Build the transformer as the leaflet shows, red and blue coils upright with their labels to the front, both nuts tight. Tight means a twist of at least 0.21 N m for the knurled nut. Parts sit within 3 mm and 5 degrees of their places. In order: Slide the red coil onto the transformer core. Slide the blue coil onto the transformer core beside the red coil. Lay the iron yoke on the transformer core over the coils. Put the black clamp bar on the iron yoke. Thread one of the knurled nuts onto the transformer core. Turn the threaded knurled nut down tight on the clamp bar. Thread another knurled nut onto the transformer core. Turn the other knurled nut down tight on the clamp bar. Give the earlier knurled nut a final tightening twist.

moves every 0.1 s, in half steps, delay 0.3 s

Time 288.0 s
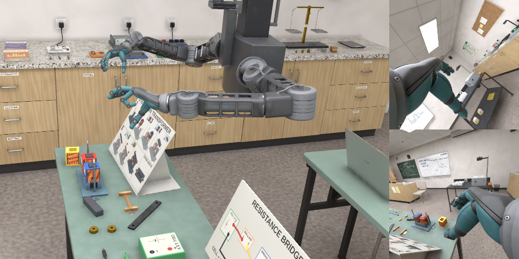C525 R418673773510569429411475463069t515505624i521588626m504589625r488589622e512673853 L451650597424565499563573474096t515512623i523394624m506394625r490460566e592629587

L488524517539484489500
L493520514527490492500
L496512509515494494500
hold
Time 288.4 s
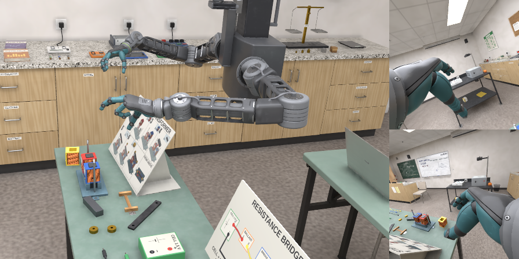C525 R418672773510569429411475463069t515505624i521588626m504589625r488589622e512673853 L446657602431570518572566521096t515512623i523394624m506394625r490460566e586634586

L500500500502500500500
hold
hold
hold
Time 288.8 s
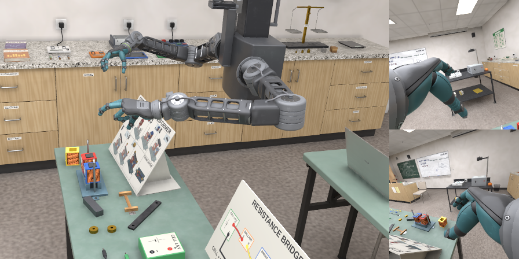C525 R418672773510569429411475463069t515505624i521588626m504589625r488589622e512673853 L445660604433570523573559534096t515512623i523394624m506394625r490460566e584636585

L495500497501498498500
L481500490505492497500
L463502482512484491500
L449506477519478485500
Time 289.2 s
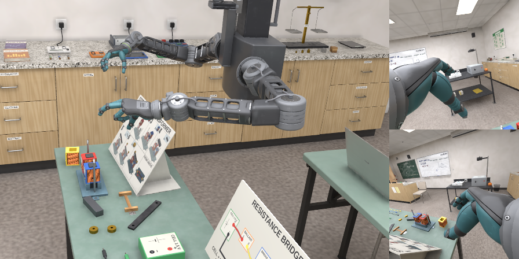C525 R418672773510569429411475463069t515505624i521588626m504589625r488589622e512673853 L445660604433570524573559534096t515512623i523394624m506394625r490460566e585636585

L443516483526476478500
L444524497530478470500
L448530516533484466500
L459532534535492463500
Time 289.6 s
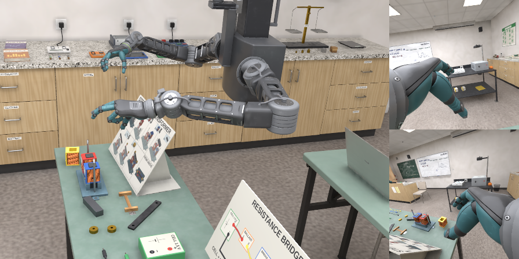C525 R418673773510569429411475463069t515505624i521588626m504589625r488589622e512673853 L439661600435572523573551546096t515512623i523394624m506394625r490460566e577640585

L470530546531500464500
L482522545524504472500e445524513
L491512533516504482500e463518511
L498506517508502490500e482506504
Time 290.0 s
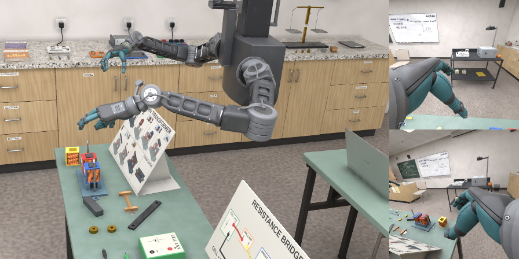C525 R417672773510569429411475463069t515505624i521588626m504589625r488589622e512673853 L429667603450579535575520563096t515512623i523394624m506394625r490460566e560647586

hold
hold
hold
L498532500t500498501i500503501m500502500
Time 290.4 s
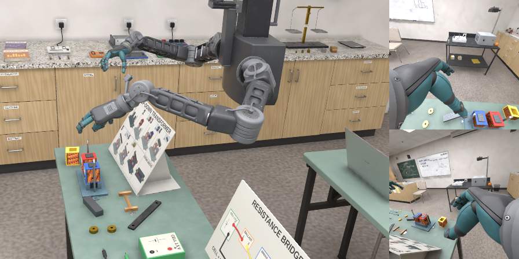C525 R417672773510569429411475463069t515505624i521588626m504589625r488589622e512673853 L427670611464581546578500562096t515512623i523394624m506394625r490460566e552650588

L498566500t500488501i500515501m500512500
L499594502t500489501
L496602501500500502500t500487501i501511500m500512500
L496608501t500488500i501510500m500512500
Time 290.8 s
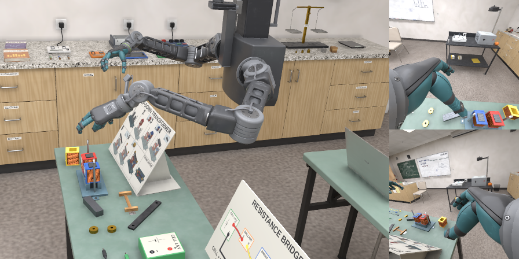C525 R417672773510569429411475463069t515505624i521588626m504589625r488589622e512673853 L427672611464581546578500562096t515512623i523395624m506394625r490460566e552650588

L496608501t500488500i500510500m500512500
L497608503t500499500i499500500m501500500
L497610503498498500500t500489500i499504500m500505500r500500499
L498610500t500496500i500503500m500505500r501500500e489534515
